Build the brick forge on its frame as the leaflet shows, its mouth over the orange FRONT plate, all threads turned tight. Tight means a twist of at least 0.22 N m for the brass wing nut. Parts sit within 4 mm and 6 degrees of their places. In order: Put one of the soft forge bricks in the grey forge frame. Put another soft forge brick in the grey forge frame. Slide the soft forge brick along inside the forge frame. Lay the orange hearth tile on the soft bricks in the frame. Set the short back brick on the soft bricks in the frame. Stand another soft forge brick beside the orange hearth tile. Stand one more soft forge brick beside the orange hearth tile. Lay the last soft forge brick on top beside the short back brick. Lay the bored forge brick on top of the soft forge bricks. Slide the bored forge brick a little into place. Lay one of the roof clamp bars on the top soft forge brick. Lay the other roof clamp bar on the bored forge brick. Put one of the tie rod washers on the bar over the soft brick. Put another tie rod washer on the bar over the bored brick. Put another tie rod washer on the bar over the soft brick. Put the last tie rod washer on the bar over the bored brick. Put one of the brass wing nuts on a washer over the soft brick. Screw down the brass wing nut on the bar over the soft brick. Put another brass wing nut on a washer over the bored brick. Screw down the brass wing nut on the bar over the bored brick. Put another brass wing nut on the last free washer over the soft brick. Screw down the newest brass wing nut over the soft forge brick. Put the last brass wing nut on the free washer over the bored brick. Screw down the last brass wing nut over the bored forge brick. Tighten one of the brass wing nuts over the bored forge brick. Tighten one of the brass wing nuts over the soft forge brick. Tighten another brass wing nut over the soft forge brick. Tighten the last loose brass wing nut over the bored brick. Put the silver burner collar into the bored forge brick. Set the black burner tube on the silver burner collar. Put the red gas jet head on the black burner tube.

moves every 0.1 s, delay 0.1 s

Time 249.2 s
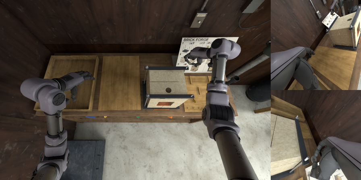C568 R586659358500600500430500571007t516529609i522560610m505545564r488543557l472539552e580619268 L431643309500600500449500414096t515525617i527382616m505381617r483381614l458387595e413645226 E500568

R498500498510500494500
R499499498511500493500
R499499499509500494500
R499500499507500495500
hold
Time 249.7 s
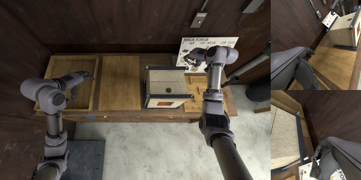C568 R586658358511598516430496571007t516529609i522560610m505545564r488543557l472539552e579628260 L431643309500600500449500414096t515525617i527382616m505381617r483381614l458387595e413645226 E500568

R500500500
hold
hold
hold
R496502496
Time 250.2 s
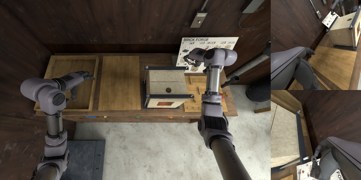C568 R586658358513597519429496571007t516529609i522560610m505545564r488543557l472539552e579629258 L431643309500600500449500414096t515525617i527382616m505381617r483381614l458387595e413645226 E500568

R492503492
R493505492
R497504497
hold
R499501500
